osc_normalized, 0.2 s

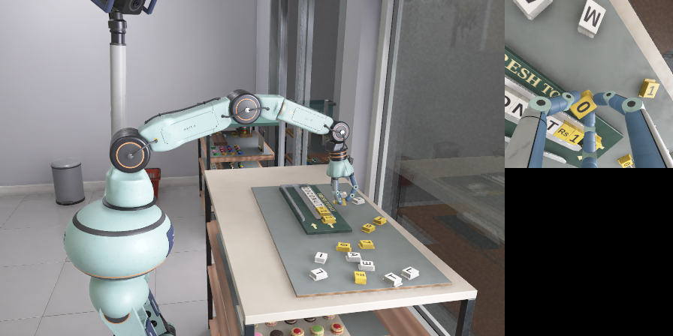R 719 39 62, 15 -8 -99, 21 -97 11, 25, tips 0 -23 147, 14 8 144, -19 13 147. Base. Camera 107 -1355 658, 19 93 -31, 98 -19 1

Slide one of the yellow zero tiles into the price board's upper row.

[-0.166, -0.310, 0.018, 0.037, -0.014, 0.155, 0.86, 0.000, 0.000, 0.000, 0.000, 0.000, 0.000, 0.000, 0.000, 0.000, 0.000, 0.000, 0.000]
